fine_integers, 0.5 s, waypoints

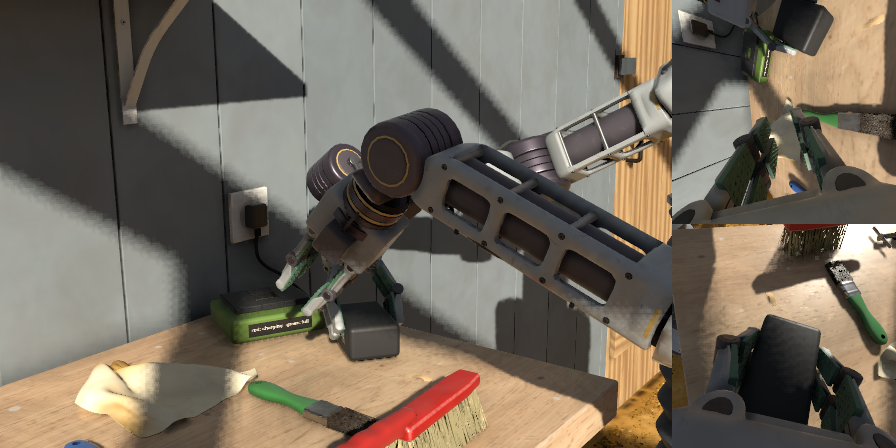R 610 -155 45, -11 57 -81, 99 17 -1, 72. L 691 19 158, 41 -58 -71, -67 33 -66, 29. Camera 721 890 417, -7 -97 -21, -100 8 -2
60981,-15467,4539,-16842,-19964,-5311,7170,69060,1877,15797,-13327,24769,-11588,2893

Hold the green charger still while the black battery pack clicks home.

61389,-16310,9782,-18936,-18376,-5949,5532,68977,1668,15783,-13324,24770,-11585,2893
